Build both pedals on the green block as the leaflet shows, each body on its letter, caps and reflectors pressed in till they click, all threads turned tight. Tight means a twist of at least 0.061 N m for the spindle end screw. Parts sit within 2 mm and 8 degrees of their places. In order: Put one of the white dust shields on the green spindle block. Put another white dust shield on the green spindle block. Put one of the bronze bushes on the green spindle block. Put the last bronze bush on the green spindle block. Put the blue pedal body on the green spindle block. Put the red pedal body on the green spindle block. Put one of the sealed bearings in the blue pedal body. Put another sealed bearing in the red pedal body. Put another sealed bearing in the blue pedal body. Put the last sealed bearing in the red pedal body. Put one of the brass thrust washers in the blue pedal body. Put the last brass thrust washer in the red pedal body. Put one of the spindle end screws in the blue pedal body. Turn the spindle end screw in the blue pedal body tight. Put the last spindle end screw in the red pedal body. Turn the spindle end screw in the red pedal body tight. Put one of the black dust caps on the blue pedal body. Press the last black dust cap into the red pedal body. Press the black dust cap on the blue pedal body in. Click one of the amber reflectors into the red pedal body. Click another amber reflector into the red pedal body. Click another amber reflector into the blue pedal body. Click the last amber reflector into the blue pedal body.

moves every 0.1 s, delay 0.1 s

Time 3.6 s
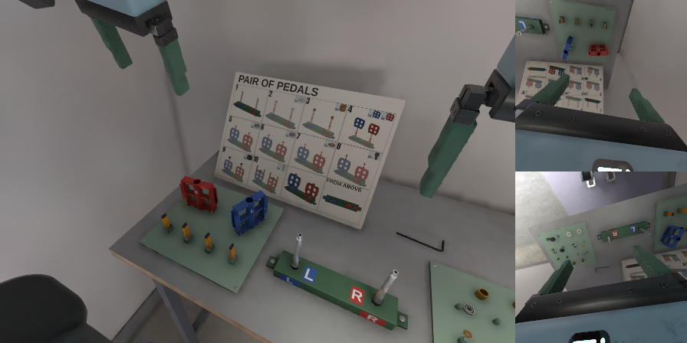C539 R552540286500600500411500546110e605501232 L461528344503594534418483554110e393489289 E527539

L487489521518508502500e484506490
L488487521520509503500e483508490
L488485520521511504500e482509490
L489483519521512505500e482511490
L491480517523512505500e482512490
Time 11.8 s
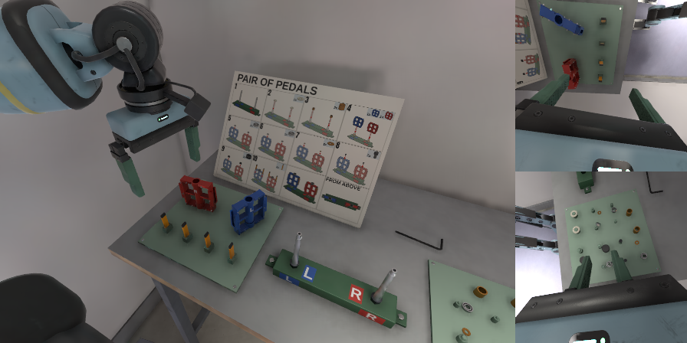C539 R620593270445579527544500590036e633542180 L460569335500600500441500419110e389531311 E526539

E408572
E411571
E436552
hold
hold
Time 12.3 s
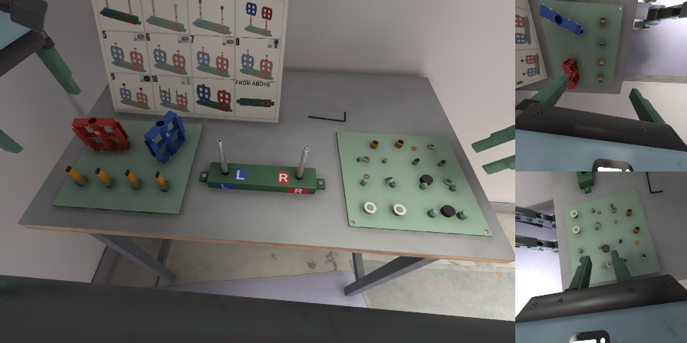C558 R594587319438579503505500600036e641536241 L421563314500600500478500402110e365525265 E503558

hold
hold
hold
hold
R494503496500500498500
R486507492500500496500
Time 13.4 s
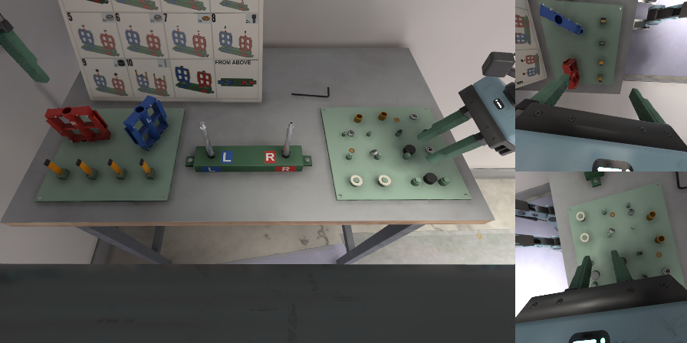C560 R574595315451587500500500600036e641534249 L417562311500600500483500401110e364525259 E500560

R467519481500500491500
R476516486500500493500
R486513491500500496500
R494509496
R498506499
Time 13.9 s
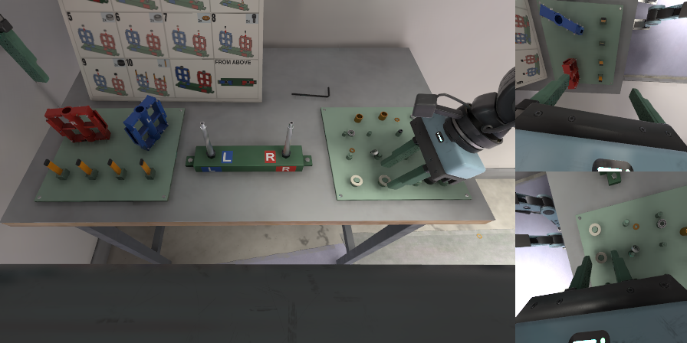C560 R561603307463593500500500600036e638533257 L417562311500600500483500401110e364525259 E500560

hold
R500501500
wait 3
R500501500
R500503500
R501506500
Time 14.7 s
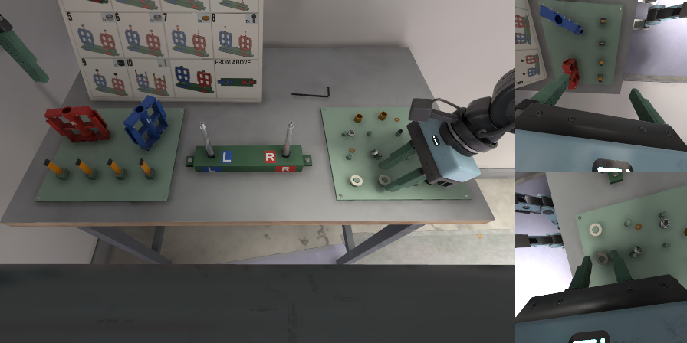C560 R560604307462593500499500600036e637534257 L417562311500600500483500401110e364525259 E500560

R501508500
R500507500
R500505500
R500504500
hold
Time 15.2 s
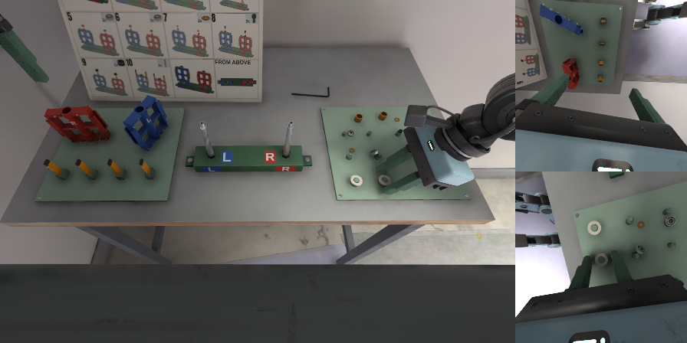C560 R561608307462593500499500600036e637535258 L417562311500600500483500401110e364525259 E500560

hold
R500500500499500500482
hold
hold
hold
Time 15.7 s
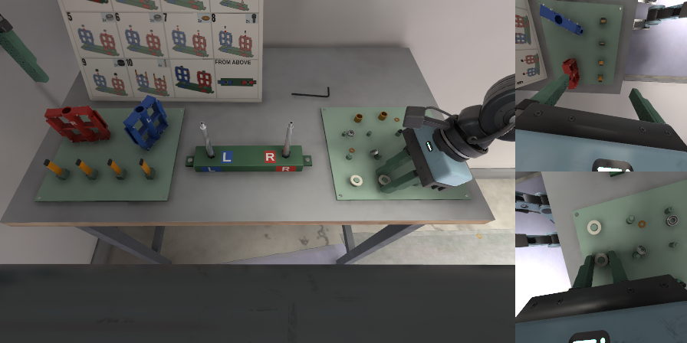C560 R561608307462593499499501600023e637535258 L417562311500600500483500401110e364525259 E500560

hold
R501500500500500500495
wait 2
R500498500
R500495500
R500492500
R499489500
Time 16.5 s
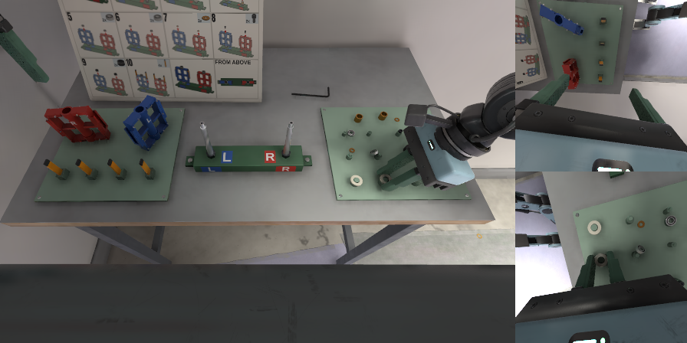C560 R561607307462593499499501600022e637535258 L417562311500600500483500401110e364525259 E500560

R492487501
R485485502
R474482504e489487520
R465477507e483482526
R460475507
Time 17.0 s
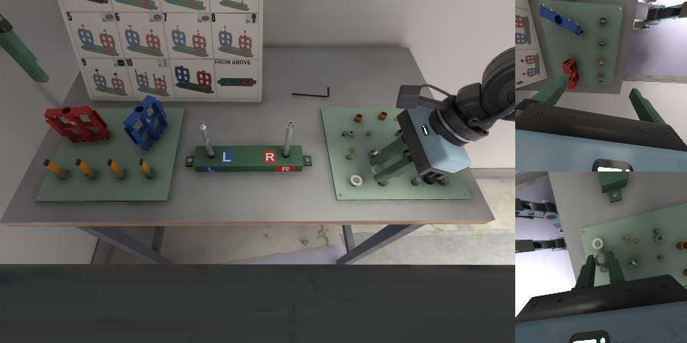C560 R552598308462593499499501600022e634531262 L417562311500600500483500401110e364525259 E500560

R459474507
R459474507
R459474507
R458474507e470481525
R458475507501500500500
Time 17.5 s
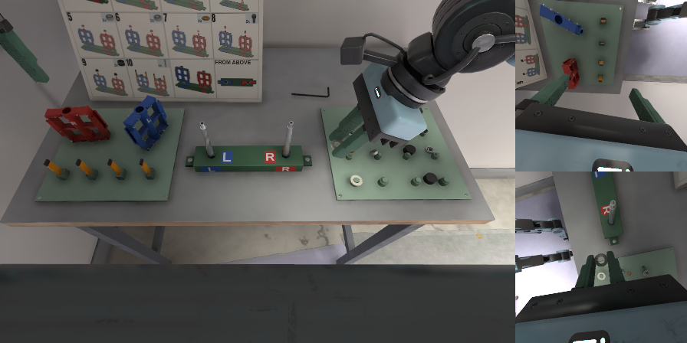C560 R530585312463593499499501600022e621523278 L417562311500600500483500401110e364525259 E500560

R457479508
R455484508
R453489508e459489522
R452492509e457491520
R452493509e456494518
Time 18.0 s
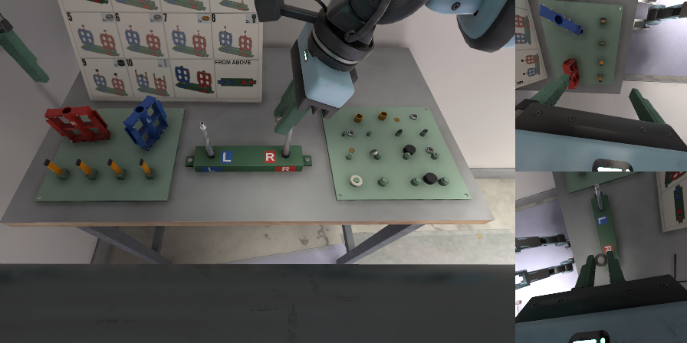C560 R505575316463593500500500600022e601515290 L417562311500600500483500401110e364525259 E500560

R453495508e457496515
R458496507
R465499506
R477502504
R487505502
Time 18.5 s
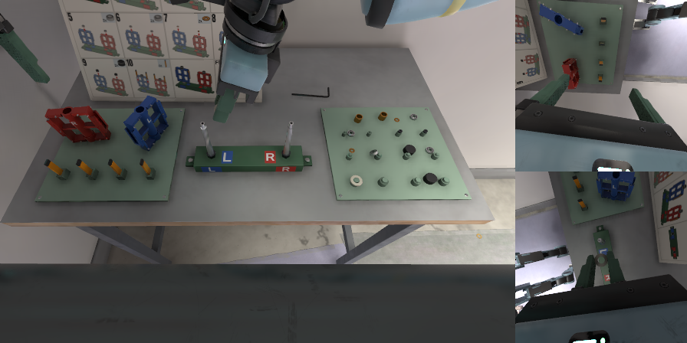C560 R483574320463593500499500600022e579513298 L417562311500600500483500401110e364525259 E500560

R494505501
R497503500
R498502500
hold
hold
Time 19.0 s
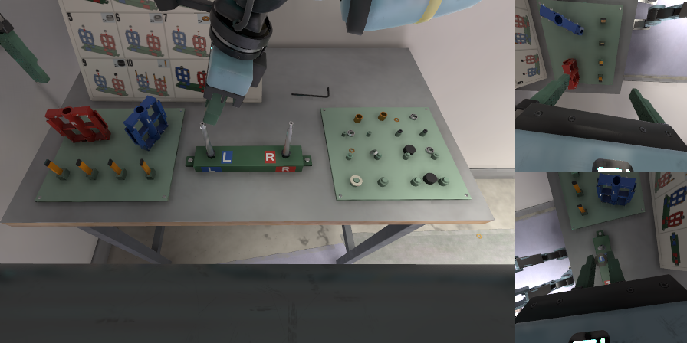C560 R480576321463593500500500600022e575514299 L417562311500600500483500401110e364525259 E500560

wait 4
R500501500
R499501500
R498502500
R497503500
R497504499
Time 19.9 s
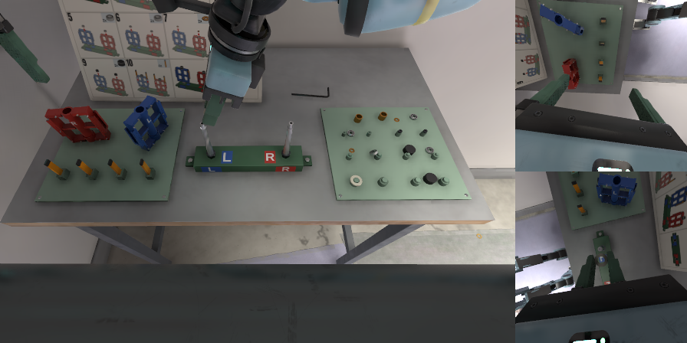C560 R480576321463593500500500600022e574514299 L417562311500600500483500401110e364525259 E500560

R496503499
R496503500
R496504500
R496504500
R496504501
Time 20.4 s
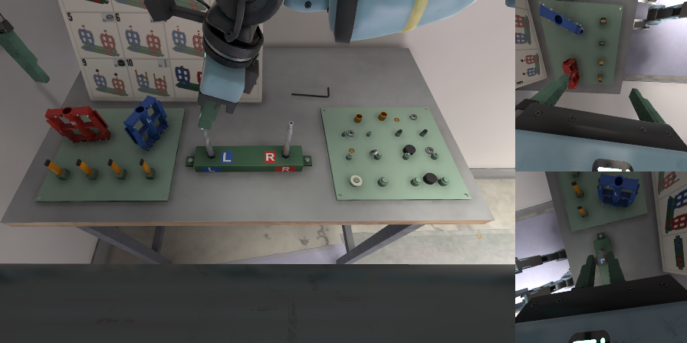C560 R478578320463593500499500600022e572515300 L417562311500600500483500401110e364525259 E500560

R496504500
R497504500
R497504500
R497504500
R498505500
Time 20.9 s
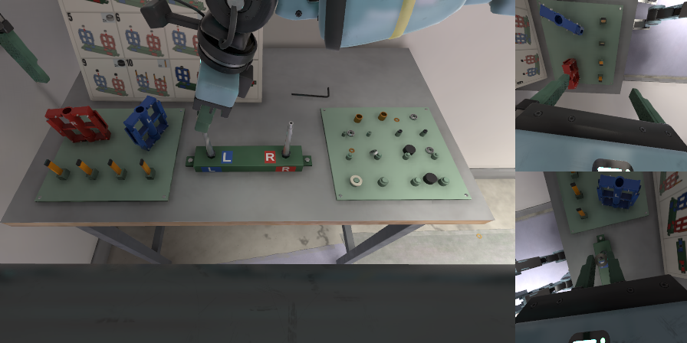C560 R476580320463593500500500600022e570517300 L417562311500600500483500401110e364525259 E500560

R499505500
R500505500
R500505500
R500506500
R500506500
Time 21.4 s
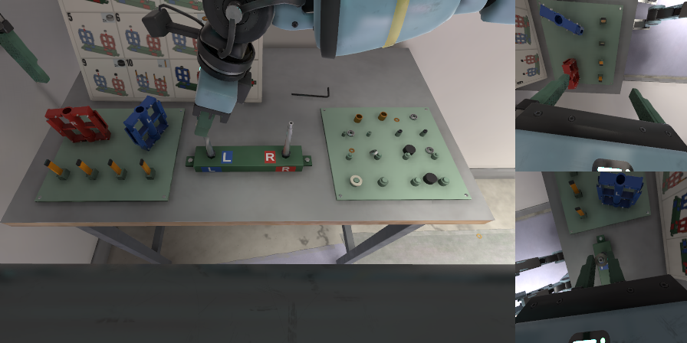C560 R475583320463593500500500600022e570518301 L417562311500600500483500401110e364525259 E500560

R500505500
R500504500
R500504500
R500503499
R500502500
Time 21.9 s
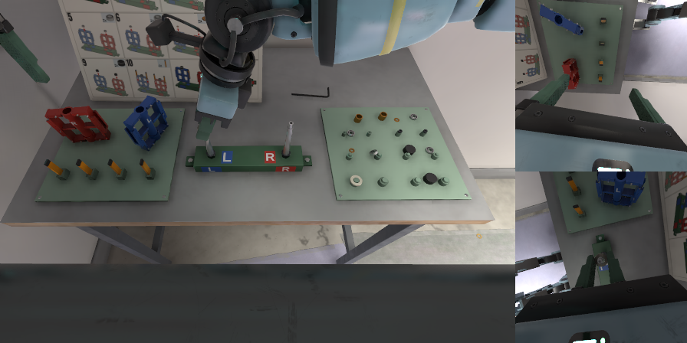C560 R475586320463593500500500600022e570519301 L417562311500600500483500401110e364525259 E500560

hold
hold
hold
R500504500
R500510499
R500518499e499505501
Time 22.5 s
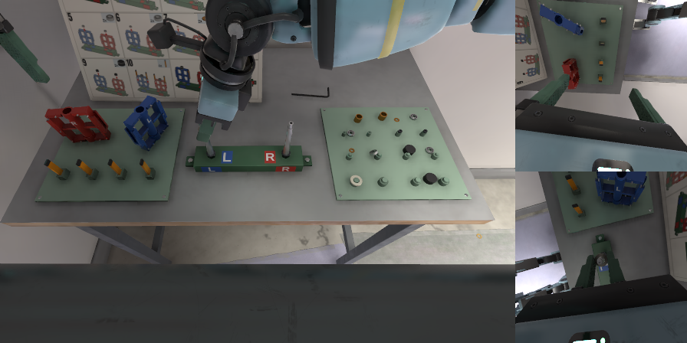C560 R475587320463593500500500600022e570520301 L417562311500600500483500401110e364525259 E500560

R500523500
R500525500
R500525500
R500520500
R500513500
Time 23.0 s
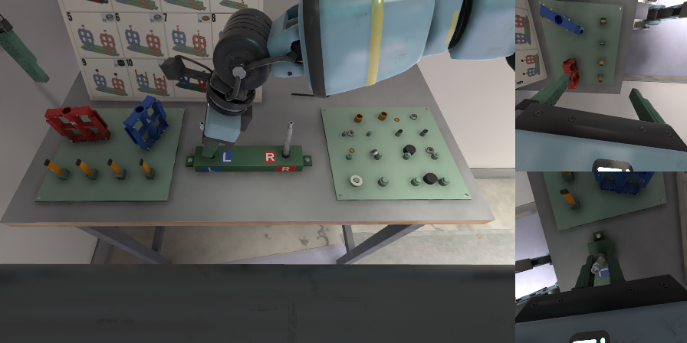C560 R475599320463593500499500600022e568525302 L417562311500600500483500401110e364525259 E500560

R500506501
hold
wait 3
R500501500
R500502500
R500503500
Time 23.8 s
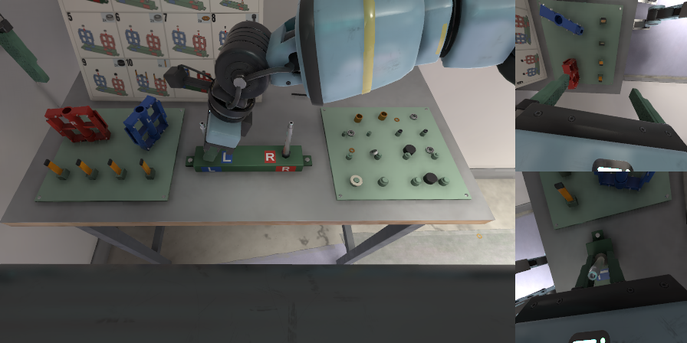C560 R475602320463593500499500600022e568527303 L417562311500600500483500401110e364525259 E500560

R500504500
R500504501
R500504501
R500504501
R500505501
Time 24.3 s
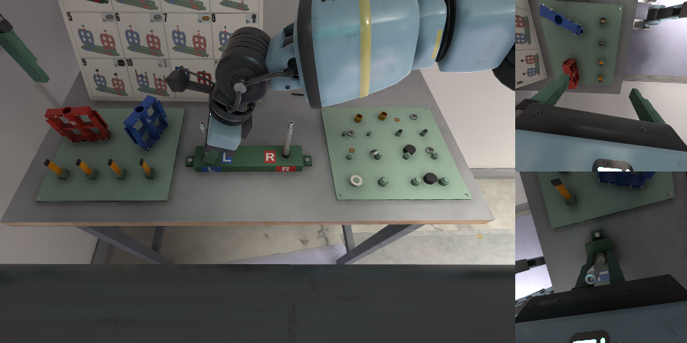C560 R475604320463593500499500600022e567528303 L417562311500600500483500401110e364525259 E500560

R501506501
R500500500
hold
hold
hold
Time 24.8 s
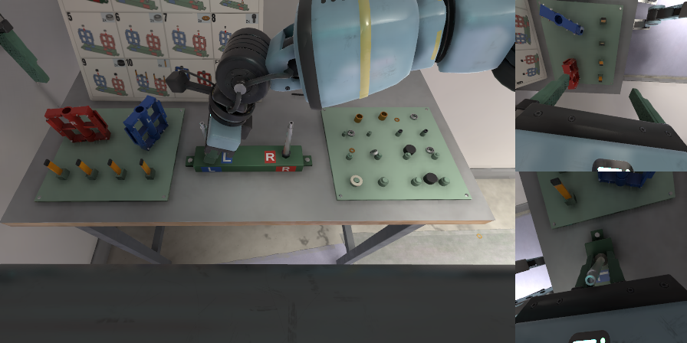C560 R475604320463593500499500600022e567529303 L417562311500600500483500401110e364525259 E500560

hold
hold
R501500500499500500514
hold
R500500501500500500500
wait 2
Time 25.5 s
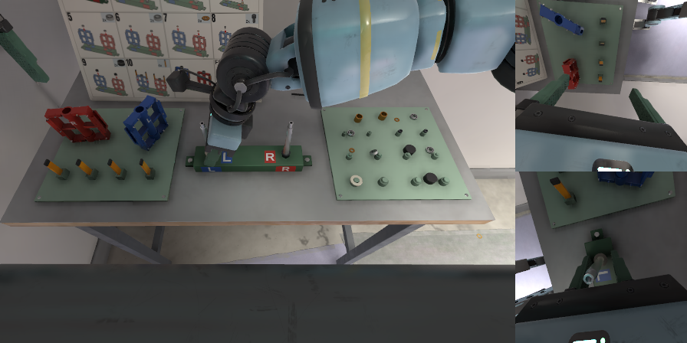C560 R476604320463593500499500600036e568529303 L417562311500600500483500401110e364525259 E500560

hold
R507497500
R516493499
R526485499
R533477498
R534468497
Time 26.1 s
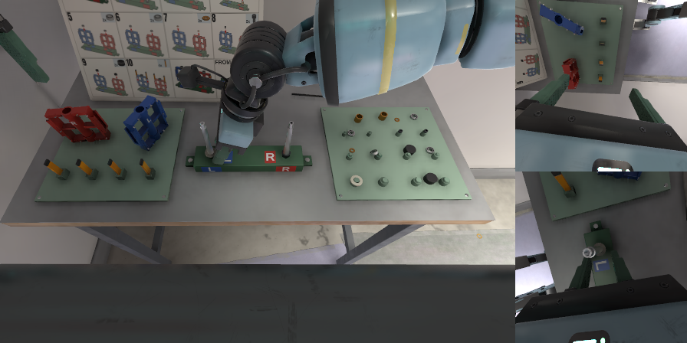C560 R482601320463593500499500600036e574526302 L417562311500600500483500401110e364525259 E500560

R531462495
R529461494e532477485
R531463493
R536472491
R541484490
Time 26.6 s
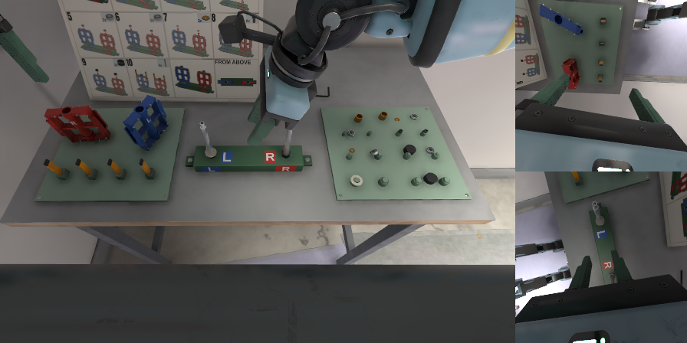C560 R499581318463593500500500600036e593516295 L417562311500600500483500401110e364525259 E500560

R545498490
R545510490e540507477
R543521490500500500500e536511477
R541527491
R540532491
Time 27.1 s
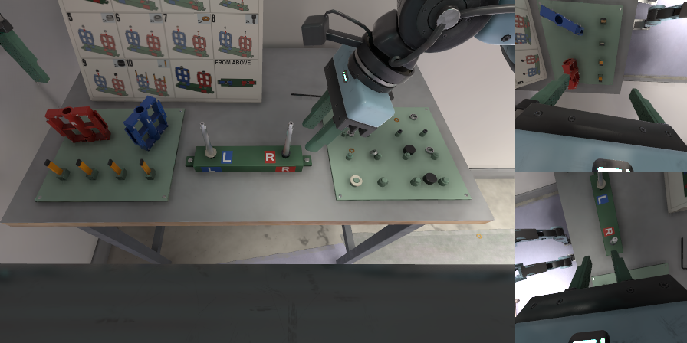C560 R523582312462593500500500600036e614518283 L417562311500600500483500401110e364525259 E500560

R539532492
R537532492
R533530493
R523524495e513508486
R513518497e506505492
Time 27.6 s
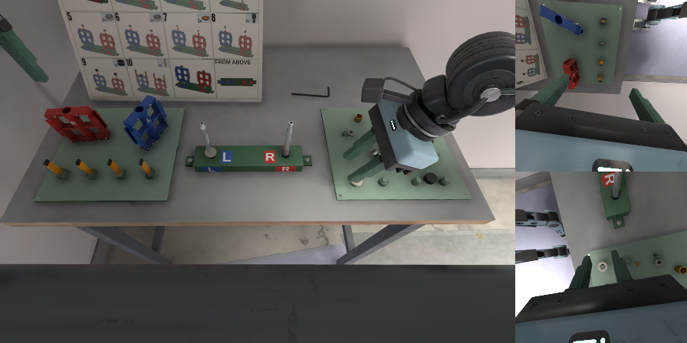C560 R543598308462593500500500600036e629529270 L417562311500600500483500401110e364525259 E500560

R506511499
R502506499
R500503500
hold
hold
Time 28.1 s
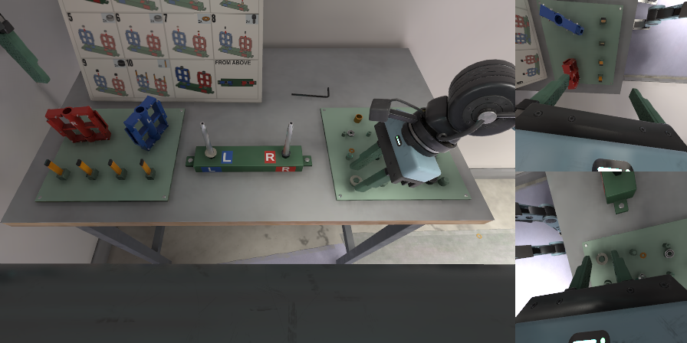C560 R547605307462593500499500600036e631531268 L417562311500600500483500401110e364525259 E500560

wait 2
R500501500
R501503500
R501506500
R500507500
R500507500
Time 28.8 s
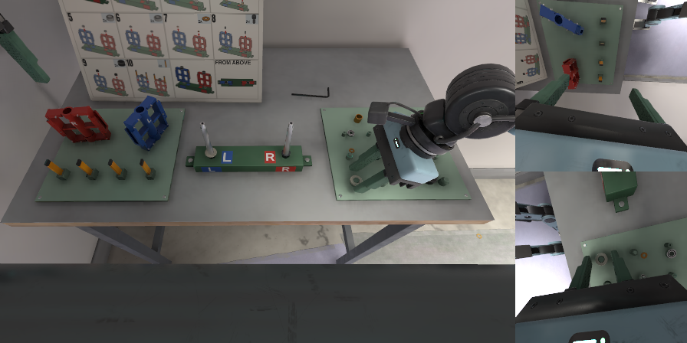C560 R547606307462593500499500600036e631532268 L417562311500600500483500401110e364525259 E500560

R500505500
R500503500
R500502501
hold
R500500500
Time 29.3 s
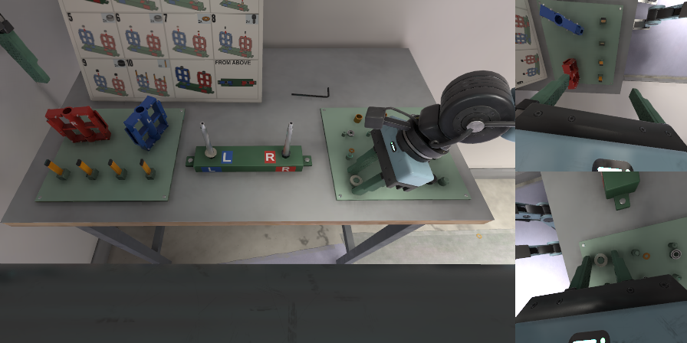C560 R547609307462593500499500600036e630533269 L417562311500600500483500401110e364525259 E500560

R500500500500501500482
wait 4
R500500500500500500495
hold
hold
R500498500
R500495500
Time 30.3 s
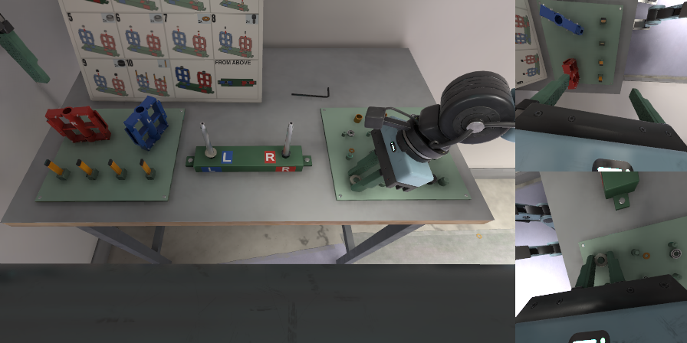C560 R547609307462593500500500600022e630533269 L417562311500600500483500401110e364525259 E500560

R500491500
R499489500
R495486502
R489482505
R481475510e487485515 Le500501500
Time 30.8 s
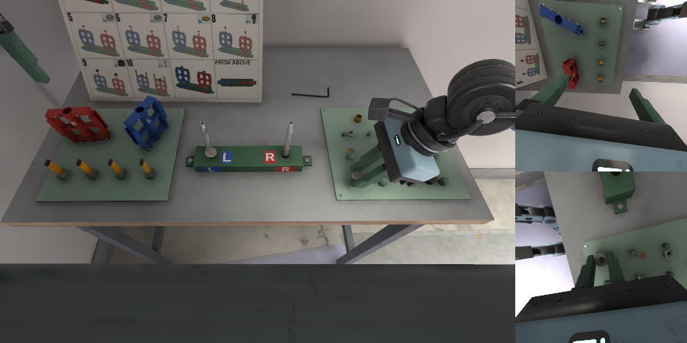C560 R546604307462593500500500600022e630531269 L417562311500600500483500401110e364525259 E500560

R475470513e482482519
R471466515e478481521
R470465515500499500500e477480520
R470465515
R471466515
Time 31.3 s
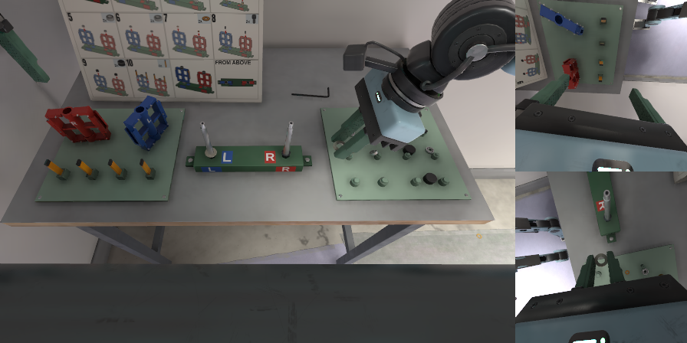C560 R533587314463593500500500600022e620522278 L417562311500600500483500401110e364525259 E500560

R474471513
R478479510
R484490506
R490499503
R494503501
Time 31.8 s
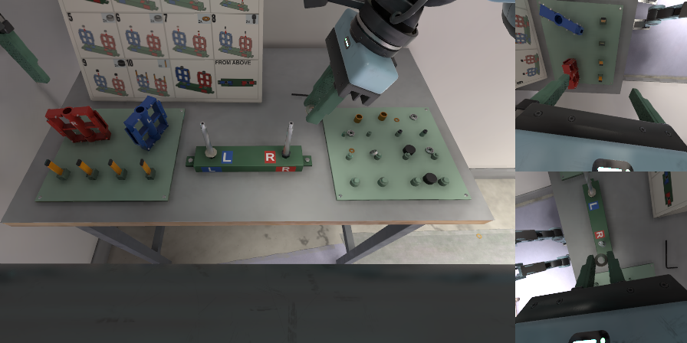C560 R520574320463593500500500600022e609516286 L417562311500600500483500401110e364525259 E500560

R497503500
R499503500
R499502500
hold
hold
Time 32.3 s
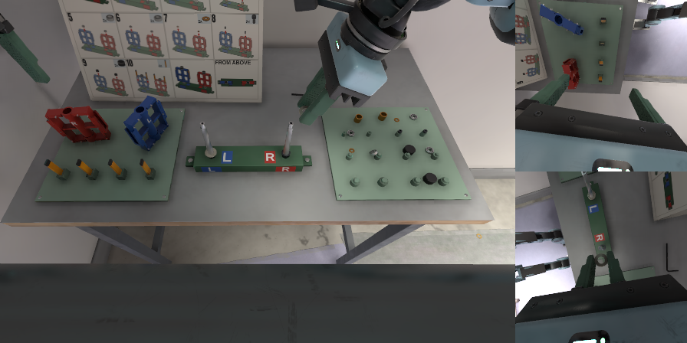C560 R518576321463593500500500600022e608516287 L417562311500600500483500401110e364525259 E500560

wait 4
R499501500
R498502500
R497503500
R497503500
R497504500
